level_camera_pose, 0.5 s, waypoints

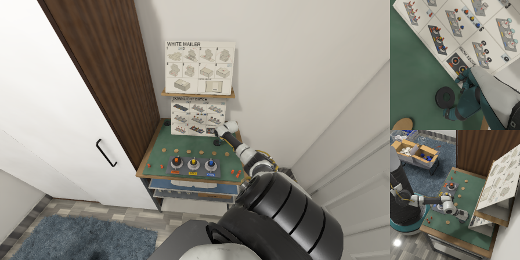R 167 693 670, 0 100 0, -24 0 97, 47, tips 15 5 124, 15 89 126, 6 44 74, -10 40 66, -21 39 59. Base. Head -43 42. Camera 754, 0 67 74, 100 0 0
R542673418500600500476500597047t500500500i500500500m500500500r500500500l500500500 B500500500 E500500

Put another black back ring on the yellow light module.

R542681417500600500476500597045t500501500i500498500m501500500
